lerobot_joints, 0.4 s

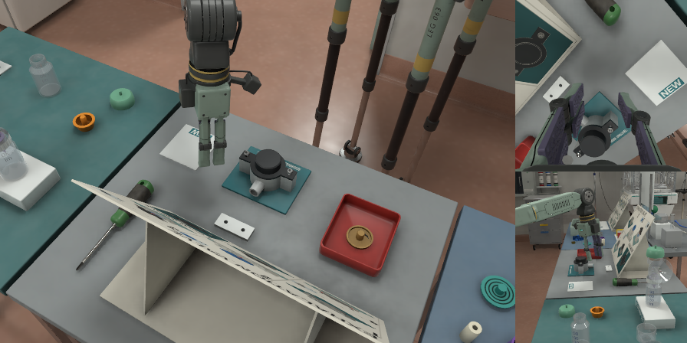R joints 42 98 -80 100 -86 92 -94, 758 90 107, 13 5 -99, -45 -89 -11, 46. Torso joints 617. Camera 1087 561 734, -44 -46 -77, -74 68 2
{"j1.pos": 41.7, "j2.pos": 97.9, "j3.pos": -79.9, "j4.pos": 99.8, "j5.pos": -85.6, "j6.pos": 92.1, "j7.pos": -93.9, "grip.pos": 38, "t1.pos": 617.2}

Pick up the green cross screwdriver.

{"j1.pos": 44.2, "j2.pos": 95.4, "j3.pos": -80.5, "j4.pos": 90.9, "j5.pos": -91.7, "j6.pos": 85.7, "j7.pos": -141.7, "grip.pos": 39, "t1.pos": 617.2}
